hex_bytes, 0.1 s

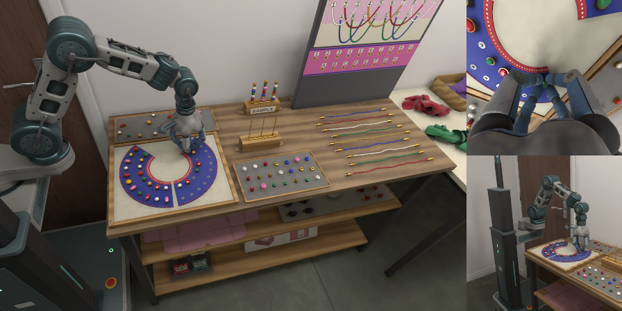R -109 745 710, 0 100 0, -3 0 100, 14, tips 0 -16 157, 17 0 157, 0 17 157, -16 0 157. Base. Camera 787, 5 74 67, 100 -7 0

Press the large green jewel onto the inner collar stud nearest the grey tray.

7FF801824800800800FFF8008347D97BF8007CC8007BE7D88408007CD800800800
